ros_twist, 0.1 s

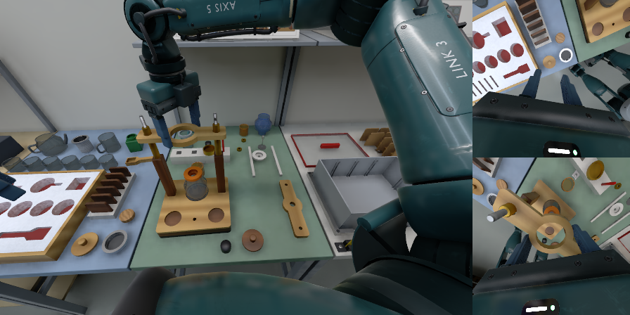R 468 -53 1041, 0 0 -100, 55 -83 0, 79. L 442 258 1027, 11 -16 -98, -82 -57 0, 40. Base. Head -23 42. Camera 106 -33 1271, 68 -29 -67, -39 -92 0

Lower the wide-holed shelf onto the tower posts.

right_twist: {linear: {x: 0.000, y: 0.000, z: -0.114}, angular: {x: 0.00, y: 0.00, z: 0.00}}
right_gripper: {position: 0.069}
left_twist: {linear: {x: 0.000, y: 0.000, z: 0.000}, angular: {x: 0.00, y: 0.00, z: 0.00}}
left_gripper: {position: 0.040}
cmd_vel: {linear: {x: 0.000, y: 0.000}, angular: {z: 0.00}}
head: {pan: 0.00, tilt: 0.00}
